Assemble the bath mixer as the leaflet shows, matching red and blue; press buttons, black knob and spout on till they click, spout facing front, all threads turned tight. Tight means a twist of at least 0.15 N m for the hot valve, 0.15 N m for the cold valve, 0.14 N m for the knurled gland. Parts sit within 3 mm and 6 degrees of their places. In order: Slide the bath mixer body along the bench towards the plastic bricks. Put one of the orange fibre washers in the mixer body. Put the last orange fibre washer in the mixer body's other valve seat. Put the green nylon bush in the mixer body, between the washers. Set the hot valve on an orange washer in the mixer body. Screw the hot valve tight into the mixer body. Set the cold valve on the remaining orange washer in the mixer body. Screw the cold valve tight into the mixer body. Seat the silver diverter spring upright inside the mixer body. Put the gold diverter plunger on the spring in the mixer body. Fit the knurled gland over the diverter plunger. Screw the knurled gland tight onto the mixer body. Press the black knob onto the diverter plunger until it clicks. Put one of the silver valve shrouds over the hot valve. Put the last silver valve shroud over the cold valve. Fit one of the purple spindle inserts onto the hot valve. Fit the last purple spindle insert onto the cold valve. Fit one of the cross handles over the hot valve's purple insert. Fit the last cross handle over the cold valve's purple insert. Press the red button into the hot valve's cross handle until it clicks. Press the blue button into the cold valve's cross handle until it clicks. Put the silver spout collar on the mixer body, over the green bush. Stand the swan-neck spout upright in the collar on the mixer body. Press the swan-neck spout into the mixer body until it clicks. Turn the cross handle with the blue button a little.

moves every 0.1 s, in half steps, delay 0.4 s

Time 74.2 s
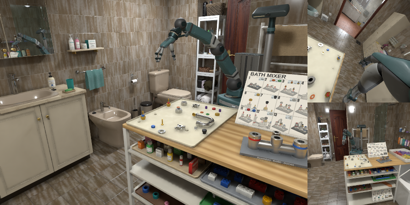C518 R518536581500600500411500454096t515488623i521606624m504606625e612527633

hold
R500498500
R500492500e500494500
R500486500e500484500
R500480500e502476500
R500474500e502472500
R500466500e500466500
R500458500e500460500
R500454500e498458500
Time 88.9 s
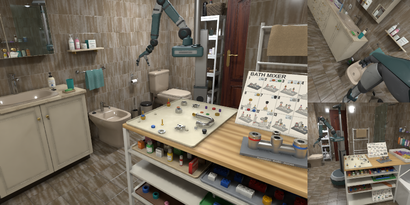C518 R465568752500600500404500527096t515488623i521606624m504606625e513429742

B573505564
B571505562
B569505559
B566504557
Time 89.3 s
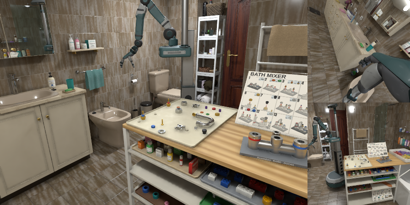C518 R429568734500600500400500508096t515488623i521606624m504606625e479429734

B562504553
R502500500 B559504551
B556503548
B552503543
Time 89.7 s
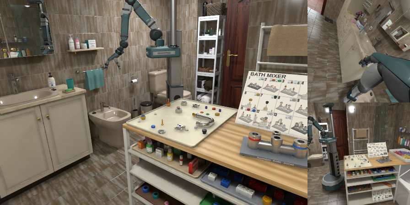C518 R401568711500600500401500489096t515488623i521606624m504606625e450429721

B547503539
B542502535
B538502529
B533502526
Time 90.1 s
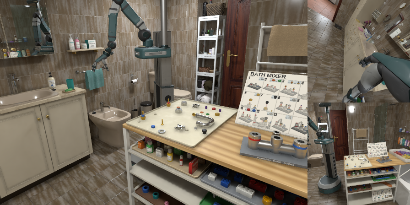C518 R380568688500600500404500474096t515488623i521606624m504606625e427430705

B528501521
B523501514
R502498504 B518501511
B512501508
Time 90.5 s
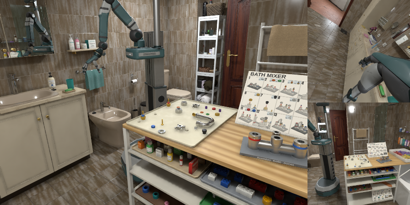C518 R368568669500600500407500463096t515488623i521606624m504606625e412430691

B506501504
hold
hold
R500500500
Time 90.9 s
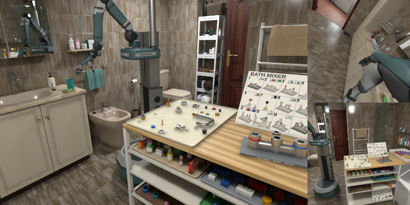C518 R361568659500600500410500457096t515488623i521606624m504606625e405430684

hold
hold
hold
hold
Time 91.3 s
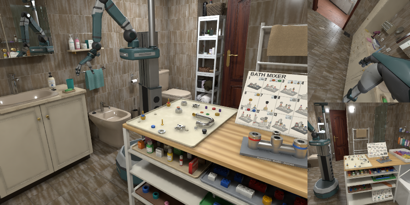C518 R360568658500600500410500457096t515488623i521606624m504606625e404430683

hold
B500500500
B503500502
B508500506
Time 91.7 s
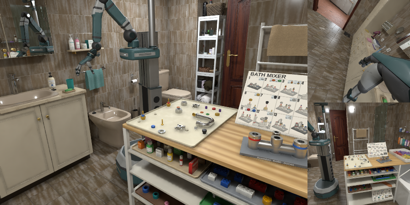C518 R360568658500600500410500457096t515488623i521606624m504606625e404430683

B515500509
B521500511
B527500514
B533500518
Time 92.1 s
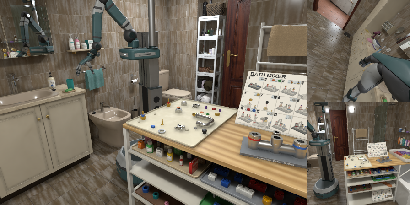C518 R361568657500600500410500456096t515488623i521606624m504606625e403430682

B539500522
B545500527
B550501532
R500500498 B555501537
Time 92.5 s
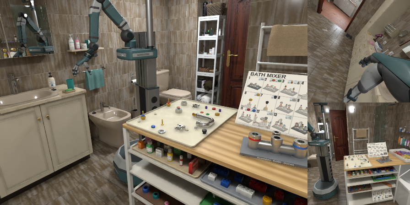C518 R356568648500600500412500452096t515488623i521606624m504606625e398430675

B559501540
B563501544
B566502549
B569502552
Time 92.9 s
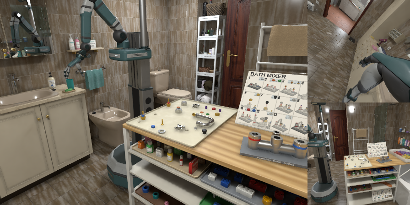C518 R347568630500600500417500444096t515488623i521606624m504606625e386430660

B572503554
B574503556
B576503557
B577503557
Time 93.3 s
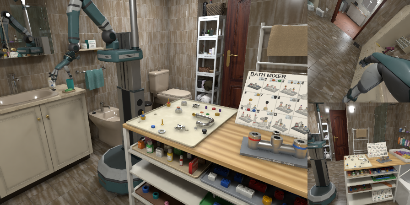C518 R336568602500600500425500434096t515488623i521606624m504606625e371430637

B577504559
R502500498 B576504559
B576504557
B575504555
